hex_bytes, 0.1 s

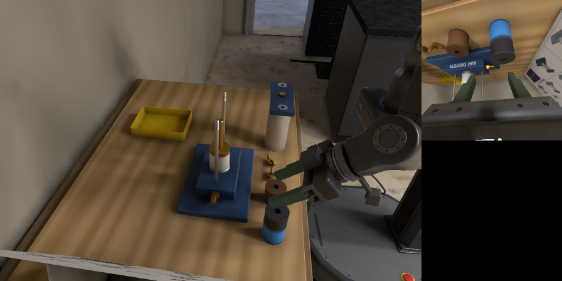R 133 476 447, -70 68 22, -29 1 -96, 64. Base. Camera 1408, 0 62 78, 100 0 0

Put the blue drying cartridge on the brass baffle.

84E8507B18008008006C0800800800
